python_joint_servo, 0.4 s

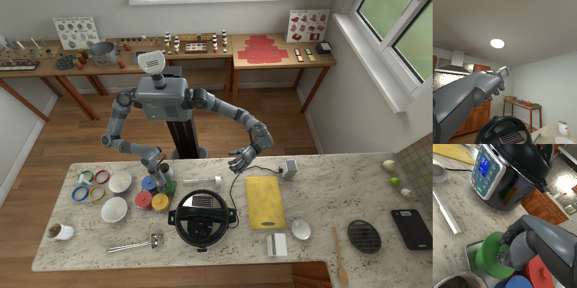R joints 37 35 -57 118 25 -76 46, 507 16 96, -2 -2 -100, 87 49 -3, 16, tips 16 27 123, 25 58 123, 6 62 124, -13 56 121. L joints -2 59 42 104 130 -61 -6, 506 400 441, 31 -86 -41, -75 5 -66, 0, tips 67 -95 80, 27 -81 105, 6 -85 111, -16 -79 106. Torso joints 781. Base. Camera 899 372 1272, -51 -4 -86, -4 100 -1
right.servo_j([0.648, 0.611, -1.000, 2.055, 0.440, -1.331, 0.808])
right.gripper.move(0.016)
right.move_thumb(0.016, 0.027, 0.123)
right.move_index(0.025, 0.058, 0.123)
right.move_middle(0.006, 0.062, 0.124)
right.move_ring(-0.013, 0.056, 0.121)
left.servo_j([-0.031, 1.031, 0.725, 1.824, 2.263, -1.072, -0.101])
left.gripper.move(0.000)
left.move_thumb(0.067, -0.095, 0.080)
left.move_index(0.027, -0.081, 0.105)
left.move_middle(0.006, -0.085, 0.111)
left.move_ring(-0.016, -0.079, 0.106)
torso.move(0.781)
base.move(0.000, 0.000, 0.000)

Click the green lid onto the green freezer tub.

right.servo_j([0.638, 0.613, -1.006, 2.051, 0.429, -1.319, 0.808])
right.gripper.move(0.001)
right.move_thumb(0.018, 0.040, 0.120)
right.move_index(0.024, 0.052, 0.121)
right.move_middle(0.006, 0.056, 0.122)
left.servo_j([-0.031, 1.030, 0.725, 1.823, 2.263, -1.072, -0.102])
left.move_index(0.027, -0.081, 0.104)
left.move_middle(0.006, -0.085, 0.110)
left.move_ring(-0.016, -0.078, 0.106)
